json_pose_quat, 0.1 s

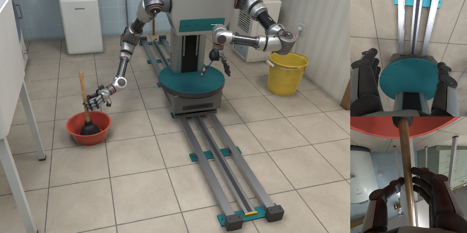R 182 -674 230, 44 -87 -24, 89 45 1, 12, tips 0 -16 144, 23 13 145, 0 14 145, -23 13 146. L 279 46 403, 0 0 -100, 0 -100 0, 126, tips 0 76 145, 23 -74 147, 0 -74 147, -23 -74 147. Base. Camera 1768 -587 1187, -80 22 -56, 25 97 3
{"right": {"position": [0.182, -0.674, 0.230], "rotation": [0.527, 0.415, 0.668, -0.322], "gripper": 0.012, "thumb": [0.000, -0.016, 0.144], "index": [0.023, 0.013, 0.145], "middle": [0.000, 0.014, 0.145], "ring": [-0.023, 0.013, 0.146]}, "left": {"position": [0.279, 0.046, 0.403], "rotation": [0.000, 1.000, 0.000, 0.000], "gripper": 0.126, "thumb": [0.000, 0.076, 0.145], "index": [0.023, -0.074, 0.147], "middle": [0.000, -0.074, 0.147], "ring": [-0.023, -0.074, 0.147]}, "base": [0.000, 0.000, 0.000]}

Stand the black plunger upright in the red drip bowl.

{"right": {"position": [0.182, -0.672, 0.228], "gripper": 0.000, "thumb": [0.000, -0.004, 0.140], "index": [0.023, 0.007, 0.143], "middle": [0.000, 0.005, 0.141], "ring": [-0.023, 0.006, 0.144]}}
